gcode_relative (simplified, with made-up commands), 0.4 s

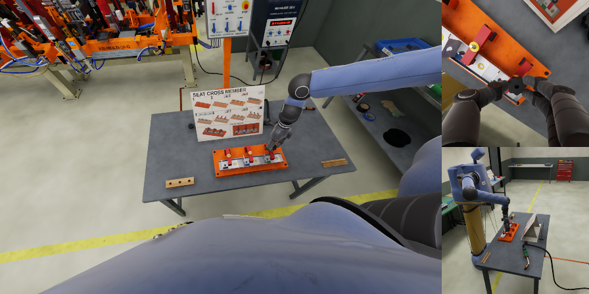R 533 -355 120, -1 0 -100, 59 -81 0, 24, tips 0 -23 176, 15 23 178, -15 24 178. Base. Head -8 58. Camera 124 -18 843, 52 -7 -85, -14 -99 0

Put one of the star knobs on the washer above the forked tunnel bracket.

G91 G1 X-0.2 Y2.5 Z-4.7 A0.6 B0.0 C0.0 S9.8
